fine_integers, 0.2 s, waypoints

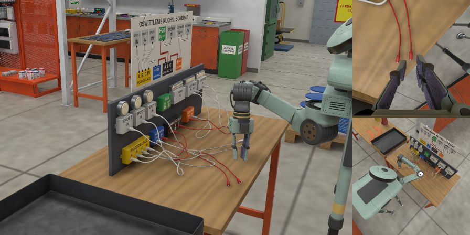R 485 207 107, -7 10 -99, -82 -58 -1, 22. Base. Camera 129 1572 729, 40 -86 -32, -90 -43 3
48497,20668,10708,-27298,14143,1632,2171,0,0,0

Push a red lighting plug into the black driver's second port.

48471,20891,8708,-27297,14146,1636,2169,0,-9,-1
